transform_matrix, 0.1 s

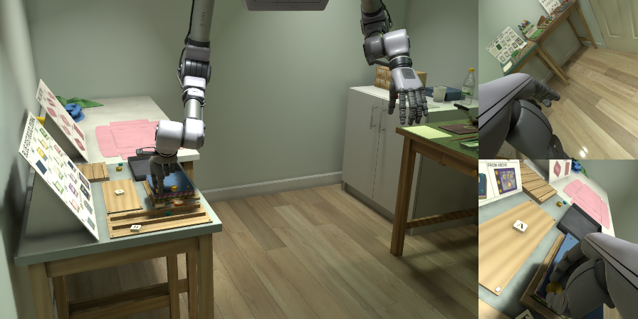R 177 -396 44, 0 0 -100, -96 -29 0, 13, tips 15 33 123, 22 61 125, 5 61 124, -12 43 56, -28 40 51. L 217 314 266, 0 0 -100, -100 0 0, 96, tips 15 12 123, 26 -105 124, 5 -106 125, -16 -106 122, -40 -102 103. Base. Camera 1489 -252 595, -94 7 -33, 8 100 0
right matrix: 0.290 -0.957 0.000 0.177 -0.957 -0.290 -0.003 -0.396 0.002 0.001 -1.000 0.044; gripper: 0.013; thumb: 0.015 0.033 0.123; index: 0.022 0.061 0.125; middle: 0.005 0.061 0.124; ring: -0.012 0.043 0.056; little: -0.028 0.040 0.051
left matrix: 0.000 -1.000 0.000 0.217 -1.000 0.000 0.000 0.314 0.000 0.000 -1.000 0.266; gripper: 0.096; thumb: 0.015 0.012 0.123; index: 0.026 -0.105 0.124; middle: 0.005 -0.106 0.125; ring: -0.016 -0.106 0.122; little: -0.040 -0.102 0.103
base: 0.000 0.000 0.000

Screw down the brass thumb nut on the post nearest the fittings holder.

right matrix: 0.293 -0.956 -0.004 0.176 -0.956 -0.293 0.001 -0.396 -0.002 0.004 -1.000 0.044; gripper: 0.000; thumb: 0.016 0.039 0.121; index: 0.022 0.058 0.124; middle: 0.005 0.059 0.123
left matrix: 0.000 -1.000 0.000 0.217 -1.000 0.000 0.001 0.314 -0.001 0.000 -1.000 0.266
